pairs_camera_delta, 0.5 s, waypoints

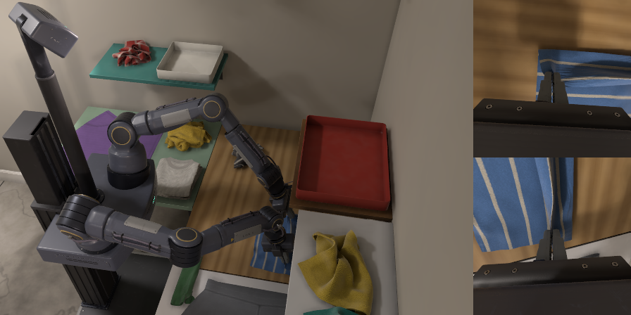R 172 362 1566, 29 73 62, 93 -6 -35, 2. L 212 222 1708, 43 71 56, -22 68 -70, 2. Base. Camera 2154, -2 -71 -70

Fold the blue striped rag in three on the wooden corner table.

R: position x=-7 y=+14 z=+16 rotation rx=+1.2 ry=-2.8 rz=+2.8 grip=+2 | L: position x=-8 y=+12 z=+15 rotation rx=+0.9 ry=-1.5 rz=+1.5 grip=+2 | base forward=+0 left=+0 turn_left=+0.0
